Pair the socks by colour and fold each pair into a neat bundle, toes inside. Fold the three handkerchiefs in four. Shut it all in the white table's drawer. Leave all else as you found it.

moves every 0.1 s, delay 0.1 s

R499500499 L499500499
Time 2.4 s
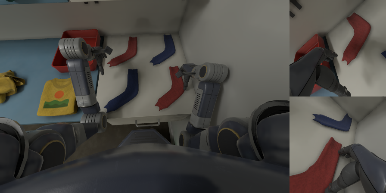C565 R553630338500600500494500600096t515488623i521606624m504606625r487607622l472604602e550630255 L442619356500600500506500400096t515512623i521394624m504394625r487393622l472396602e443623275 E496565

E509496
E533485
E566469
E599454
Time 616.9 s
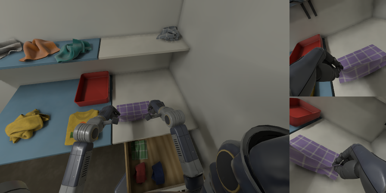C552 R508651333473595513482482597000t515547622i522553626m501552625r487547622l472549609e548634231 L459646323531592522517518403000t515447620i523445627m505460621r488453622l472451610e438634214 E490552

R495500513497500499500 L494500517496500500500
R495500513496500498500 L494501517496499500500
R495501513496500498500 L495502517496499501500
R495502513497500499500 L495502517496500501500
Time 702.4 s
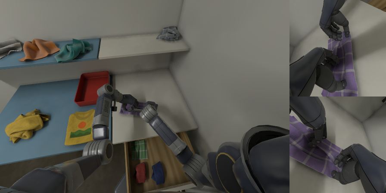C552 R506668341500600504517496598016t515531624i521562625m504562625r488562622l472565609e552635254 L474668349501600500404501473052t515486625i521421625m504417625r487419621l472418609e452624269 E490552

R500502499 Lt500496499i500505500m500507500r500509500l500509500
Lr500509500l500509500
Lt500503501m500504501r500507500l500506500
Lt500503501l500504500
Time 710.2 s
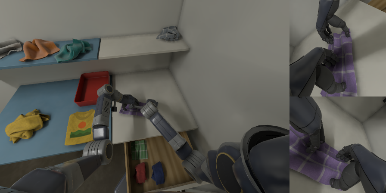C552 R506668345500600503517497598063t512511624i521587626m504591626r488591622l473590609e552635258 L474668348502600500404502473060t512490624i521415626m504416625r487414621l472412610e452624269 E490552

Ri500504501r500507500
Rl499504498
Ri500505500l499503498
Ri500507499
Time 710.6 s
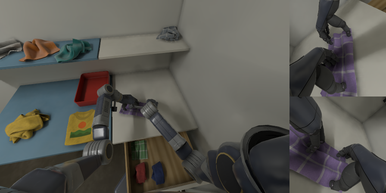C552 R506668345500600503517497598076t511507624i520592627m504604626r488604622l473600604e552635258 L474668348502600500404502473060t512490624i521415626m504416625r487414621l472412610e452624269 E490552

Ri500507499
Ri500506499
Ri500505499
Ri500504499
R499504497
R500501496501499500500
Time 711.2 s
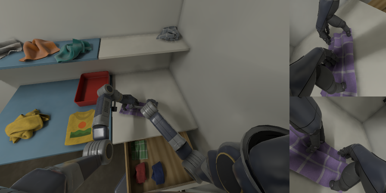C552 R506668345500600503517497598081t511507624i521602625m504604626r488604622l473600605e552635258 L474668348502600500404502473060t512490624i521415626m504416625r487414621l472412610e452624269 E490552

R500498496501498502500
R500494497502498503500
R499491498502498502500
R499491498501498502500
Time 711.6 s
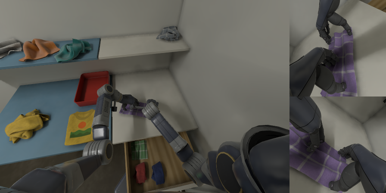C552 R506667344497600504515496599085t511504624i521604625m504604626r488604622l473600605e552635255 L474668348502600500404502473060t513490624i521415626m504416625r487414621l472412610e452624268 E490552

R499493498500499503500
R500496498
hold
hold
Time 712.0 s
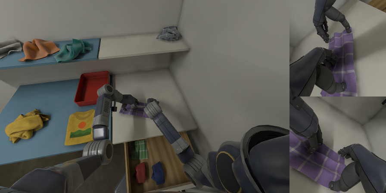C552 R506664344494600505514496599085t511504624i521604625m504604626r488604622l473600605e552635254 L474668348502600500404502473060t513490624i521415626m504415625r487414621l472412610e452624268 E490552

hold
Rt501505500i501501499m500486500r500490501l499492504
Ri501490503m500482501r499482502l497495503
Ri501491503m500482500r499482502
Ri501495501m500485499r500483500l499499500
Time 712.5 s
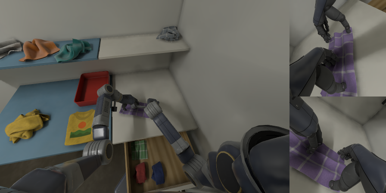C552 R506664344494600505514496599074t512507624i521600626m504592626r487595623l471594607e552635254 L474668348502600500404502473060t513490624i521415626m504415625r487414621l472412610e452624268 E490552

Ri500498500m500488499r501488499l500497501
Ri500496500r501492498l501496501
Ri500493501l501495501
Ri500493500
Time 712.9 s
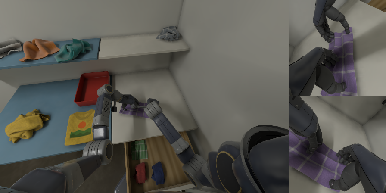C552 R506664344494600505514496599062t512509624i522594627m504577625r487578623l470592608e552635254 L474668348502600500404502473060t513490624i521415626m504415625r487414621l472412610e452624268 E490552

Ri500494500r500499500l501496501
Ri500496499l501495500
Ri499494499
Ri499494499l501497500
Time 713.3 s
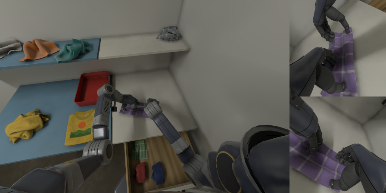C552 R506664344494600505514496599056t512509624i522585627m504575625r488576622l472586609e552635254 L474668348502600500404502473060t513490624i521415626m504415625r487414621l472412610e452624268 E490552

Ri500494499
R499502500i500495499
R499504500500499500500
R499505500
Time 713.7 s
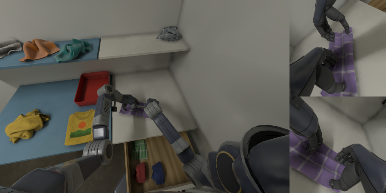C552 R506664344494600505514496599052t512509624i521577626m504575625r488575622l472583609e552635254 L474668348502600500404502473060t513490624i521415626m504415625r487414621l472412610e452624268 E490552

R499506500
R499506500
R499505500
hold
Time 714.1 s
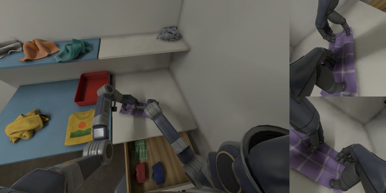C552 R506667344494600504513496599052t512509624i521576626m504575625r488575622l473583609e552635254 L474668348502600500404502473060t513490624i521415626m504415625r487414621l472412610e452624268 E490552

R499501499
hold
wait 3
R499501499
R499502499
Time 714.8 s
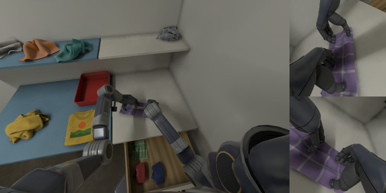C552 R506668344494600504513496599052t512509624i521576626m504575625r488575622l473583609e552635253 L474668348502600500404502473060t513490624i521415626m504415625r487414621l472412610e452624268 E490552

R500502499
R500502499
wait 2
Ri500512500m500513500r500513500
hold
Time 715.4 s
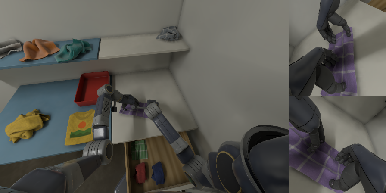C552 R506668344494600504513497599052t512509624i521576626m504575625r488575622l473583609e552635254 L474668348502600500404502473060t512490624i521415626m504415625r487414621l472412610e452624269 E490552

hold
hold
hold
hold
Rt500500501
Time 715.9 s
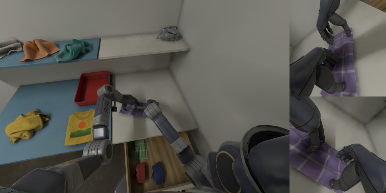C552 R506668344494600504513497599064t512509624i521587626m504588625r488588622l473583609e552635254 L474668348502600500404502473060t512490624i521415626m504415625r487414621l472412610e452624269 E490552

hold
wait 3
R499495499 L499495498
R499488499 L498488498
R499481499501498500500 L498482498500501500500
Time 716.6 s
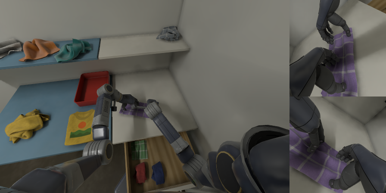C552 R506666344494600504513497599064t512509624i521587626m504588625r488588622l473583609e552635254 L474667348502600500404501473061t512491624i521415626m504415625r487414621l472412610e452624268 E490552

R499478498501495499500 L497479497500502500500
R499482499501493499500 L496483496500502500500
R499492500500495500500
L499498499
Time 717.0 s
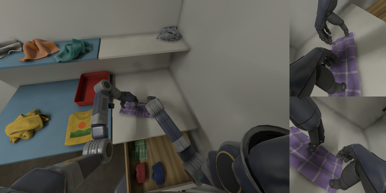C552 R506658344494600505506496600064t512509624i521587626m504588625r488588622l473583609e552635256 L473659347501600500403501476062t512491624i521415626m504415625r487414621l472412610e452623269 E490552

hold
hold
R499499499t503500500i500501500m500499500 L499499498t503498501m500501500r500501500l500499500
R499497501500497500500t503508500i500492500m500491500r500491500l500496500 L498498497500501500500t503490501i500508500m500509500r500510500l500508500
R498495504500493499500t502511500i500490500m500488500r500488500 L496496496500502500500t502488500i500511500m500512500r500512500l500510500
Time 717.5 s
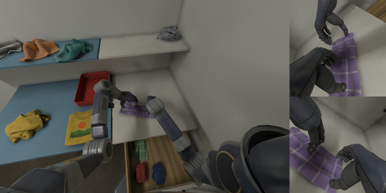C552 R506658345494600504505496600064t512509624i521587626m504588625r488588622l473583609e552635256 L473659347501600500403501476062t512491624i521415626m504415625r487414621l472412610e452623269 E490552

R497493507500490499500t501510500i500490500m500488500r500489500l500496500 L494494496500502500500i500511500m500507500r500506500l500509499
R496491509500488499500t500503500m500495500l500496500 L494493495499503500500t500497500i500505500m500505500r500504500l500501499
R495490510501486499500t500503500i500494500m500496500r500496500 L493493494499504500500t500498500i500502500m500502500l500503500
R495491510501485499500t501508499i500494499 L493493493499504500500t501488498i500507499m500505499l500502500
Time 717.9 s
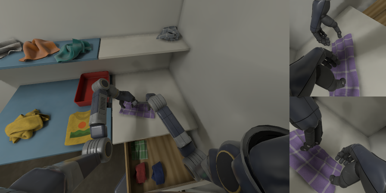C552 R505655348495600503491496600042t515519625i521577626m504575625r488576622l472578609e553634260 L471657346501600499402501479040t515480624i521426626m504425625r487424621l472422609e451623270 E490552

R494492510500484499500t500502500i500497500 L493494493499504500500t500497499i500503499m500501499
R493492510500484499500 L493494494499504500500t500502500i500499500m500499500
R492493509500484499500i500501500 L493495494499504500500
R492494508500484499500 L494495494499504500500
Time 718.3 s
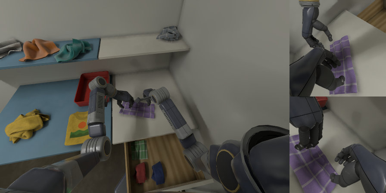C552 R503652353496600502467496594036t515522624i521573626m504573625r488574622l472576609e555632268 L468654343501600498401501485032t515476624i521429625m504428625r487426621l472424609e450622271 E490552

R491494508500485499500 L495495495500504500500
R491495508501485499500 L495496496500504500500
R490497507501484499500 L495497496499504500500
R489497506500484499500 L496497496499504500500
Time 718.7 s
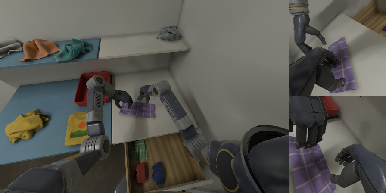C552 R500650356497600501448497585037t515521625i521573625m504573625r488574622l472576609e556629276 L466652342501600497400500491037t515479624i521427626m504427625r487426621l472424609e449622272 E490552

R489498505500484499500 L497498497499504500500
R489499505500485499500 L498499497499504500500
R488499505500485500500 L498499498500503500500
R485499504500484500500 L498499498501504500500
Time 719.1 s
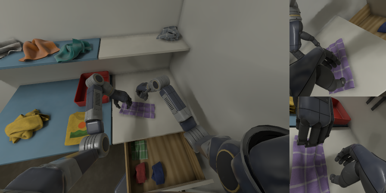C552 R495649360498600501426498568037t515521625i521573625m504573625r488574622l472576609e557625284 L465651341500600495400500498038t515479624i521427626m504427625r487426621l472424609e448621273 E490552

R478501502500484500500 L498500498503504499500
R471502501501484500500 L499501498504504498500
R466503500501485501500 L499502498504504498500
R464504499500485501500 L499502498504505499500
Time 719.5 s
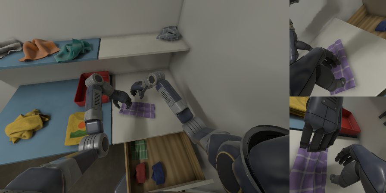C552 R487649362498600501414498550037t515521625i521573625m504573625r488574622l472576609e554620292 L465651341501600498400501503038t515479624i521427626m504427625r487426621l472424609e448621273 E490552

R466506499500484501500 L499503497504505499500
R470507499501485501500 L499504497504504499500
R480508498501486501500 L499505498504504499500
R489510498501488501500 L499507498504503499500
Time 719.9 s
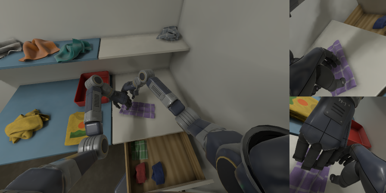C552 R472651362497600500404497528037t515521625i521573625m504573625r488574622l472576609e547614299 L465652340503600504401503510038t515479624i521427626m504427625r487426621l472424609e448622272 E490552

R495516498500493500500e495493506 L500514498502502499500
R498521498500498500500 L500520499
R500520499 L499521499
R500517498 L499518498
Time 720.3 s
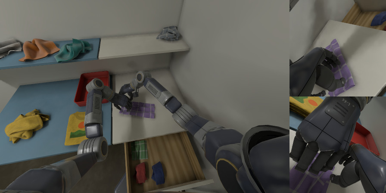C552 R468659362497600500401497514037t515521625i521573625m504573625r488574622l472576609e544612301 L465659340505600508401503514038t515479624i521427626m504427625r487426621l472424609e447623270 E490552

R499510498 L499510498
hold
L499500499
hold
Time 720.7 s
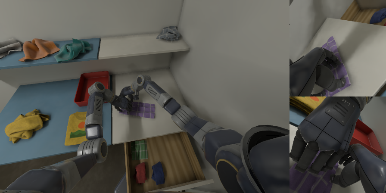C552 R467664362496600500401496514037t515521625i521573625m504573625r488574622l472576609e543613300 L465664340505600508401503514038t515479624i521427626m504427625r487426621l472424609e447624269 E490552

hold
R500502498 L499502499
R500505498 L499505499
R500506498 L500506498
R500505499 L500506498
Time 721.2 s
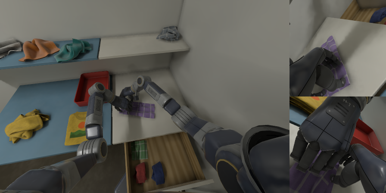C552 R468665362496600500401496514037t515521625i521573625m504573625r488574622l472576609e543613300 L464665341505600508401503514038t515479624i521427626m504427625r487426621l472424609e447624269 E490552

R500505499 L500506499
R499505498 L499505499
R499503498 L499503498
L499501498
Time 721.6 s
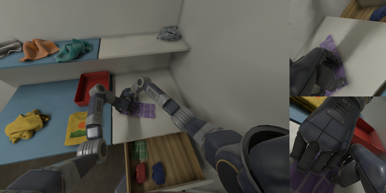C552 R468667362496600500401496514037t515521625i521573625m504573625r488574622l472576609e543613300 L465667341505600508401503514038t515479624i521427626m504427625r487426621l472424609e447624269 E490552

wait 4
R500502498 L500501499
R500503498 L500502499
R500504498 L499502499
R499505499 L499503499
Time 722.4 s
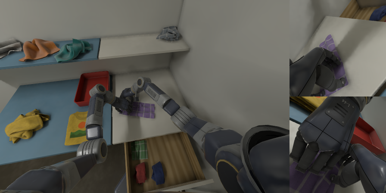C552 R468668362496600501401496514037t515521625i521573625m504573625r488574622l472576609e542613300 L465668341504600508401503514038t515479624i521427626m504427625r487426621l472424609e447624269 E490552

hold
R500505498 L499504499t500500501
Rt500500499
hold
Lt500501500
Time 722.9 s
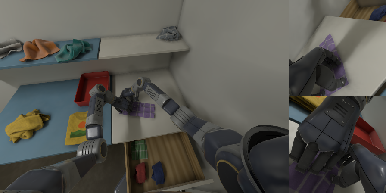C552 R467668363497600501401497514038t515520624i521573625m504573625r488574622l472576609e542613301 L464668341504600509401503514037t515479625i521427626m504427625r487426621l472424609e446624270 E490552

Rt500501500
Rt500503501i500498500m500499500r500494500l500494500
Rt500509499i500495499m500497499
Rt501517497i500491498m500495499 Lt499497500i500505500m500504500r500504500l500504500
Rt503529491i499485496m500492497r500497500l500497500 Lt500496500m500505500r500505500l500505500
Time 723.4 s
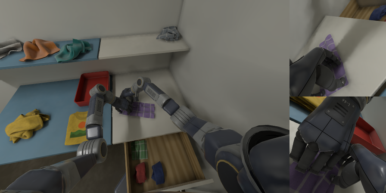C552 R467668363497600501401497514037t515520624i521572625m504572625r488571622l472573609e542613301 L464668341504600509401503514037t515479624i521427626m504427625r487426621l472424609e446624270 E490552

Rt504535486i499481494m500489497r500497500l500497500 Li500506500r500505500l500505500
Ri499484495m500490497r500496500l500496500 L500503498t500496500i500506500m500505500r500505500l500505500
R500502498i500487496m500491499r500495500l500495500 Lt499496500i500506500m500505500r500505500l500505500
R500503498t502516492i500485495m500494499r500495500l500494500 Lt500495500i500506500m500505500r500505500l500505500
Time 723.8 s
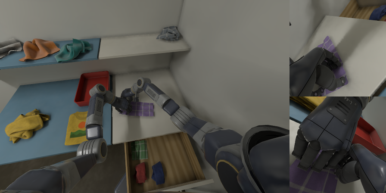C552 R467669362496600501401496514000t517547617i520560622m504561622r488565622l472567609e542613300 L464668341504600508401503514030t515477624i521433626m504432625r487432621l472430609e447624269 E490552

Rt502517492i500484495m500494499r500495500 Lt500495500i500506500m500505500r500505500l500505500
R500504498t502518491i499483494m500494499r500495500l500496500 L499504499t500495500i500506500m500505500r500505500l500505500
Rt502519490i499482493m500494498l500497500 Lt500494500i500507500m500505500r500505500l500505500
Rt503520489i499480493m501493498r500497500l500496500 Lt500494500i500507500m500505500r500505500l500505500
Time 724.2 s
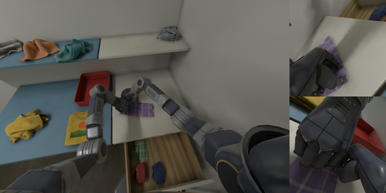C552 R467669363496600501401496514000t517548618i520560624m504557622r488559622l472561609e542613300 L464668341504600508401503514020t515474625i521440626m504438625r487438621l472437609e446624269 E490552

Rt503520489m501493498r500498500 Lt500493500i500507500m500505500r500505500l500505500
Rr500498500 Lt501493500i500508499m500505500r500505500l500505500
Rt504521488i502478491m500493497r500498500l501498500 L499505498t501493500i500508498m500505500r500505500l501506500
Rt504522488m500492497r500498500 Lt501493500m500505500r500505500l501506500
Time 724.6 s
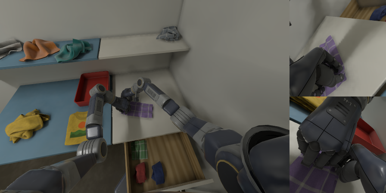C552 R467668363495600501401495514000t516548618i518560624m504555623r488556622l472558609e542613300 L464668341505600508401503514007t514468625i521447626m504445625r487444622l472443609e446624270 E490552

Rl500498500 Lt501492499m500505499r500505500l500506500
Rt502522488i499477491r500498499 Lt501491499m500506500r500505500l500505500
R501505497l500498500 Lt501489499r500504500
Rt502522487i498476490r500498500
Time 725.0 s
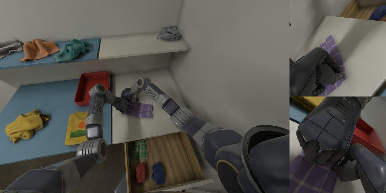C552 R467668363495600501401495514000t518549618i522560625m504550622r488554622l472556609e542613300 L464668341504600509401503514000t514465626i521451625m504449626r487449622l472449609e446624270 E490552

Rt502523487i499475490m501496499l500498500 L500505498t502478492i499510496m500505497
Lt505463482i498518491m501509494
Rm501496498r500499500 Lt507453473i496525487m501513492
Rt502524486i498474489m500495498r500498500l500499500 Li496524487
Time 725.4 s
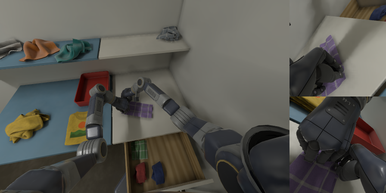C552 R467668363495600501401495514000t518550619i521560626m505550622r488552622l472553609e542613300 L464668341504600509401503514000t514462626i522451625m505451626r487453622l472451609e446624270 E490552

Ri499473489
R500505498
Rt502524485l500499500
Ri498472488m500495498r500499500 L500505498
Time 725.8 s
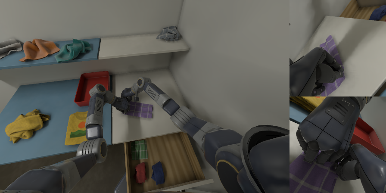C552 R467668363495600501401495514000t518550619i522561626m504548622r488550622l472553609e542613300 L464668341504600509401503514000t514461625i522451625m504452626r487453622l472451609e446624270 E490552

Rt503525485
R500505498l501499500
R500505497t502526484r500499500 L500506498
Ri497471488l500499500
Rt502526484l500499500 L499505498
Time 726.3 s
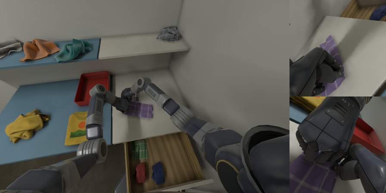C552 R467668363496600501401495514000t518550620i522560627m504545621r488549622l473551609e542613300 L464668341504600509401503514000t514461625i522451625m504452626r487453622l472451609e446624270 E490552

Rm501497499r500499500
R500506497t503527484i497471487l500499500
Rt503528483r500499500
Rm500496498l500499500
Ri497470487r500499500
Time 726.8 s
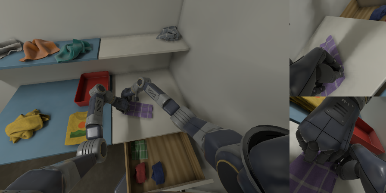C552 R467668363495600501401495514000t518550620i522560627m505545622r488548622l472550610e542613300 L464668341504600509401503514000t514461625i522451625m504452626r487453622l472451609e446624270 E490552

hold
Rm501497498
Rt503528482i497469486
hold
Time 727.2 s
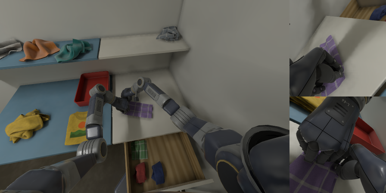C552 R467668363495600501401495514000t518550621i522560627m504543621r488547622l472549610e542613301 L464668341504600509401503514000t514461625i522451625m504452626r487453622l472451609e446624270 E490552

R500506497
R500505497 L500505498
R500503497 L500503498
R501500496 L500500498
R501496497 L500495498
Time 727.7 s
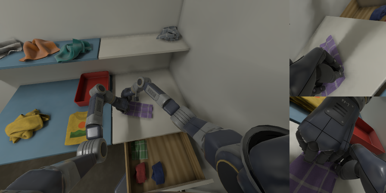C552 R467668363496600501401496514000t518550620i523560627m505544621r488547622l472549610e542613300 L464668341504600508401503514000t514461625i522451625m504452626r487453622l472451609e446624269 E490552

R501491497500500499500 L501491498
R501487498500500499500 L501488498
R501488498 L501488498
R501488499 L501488499
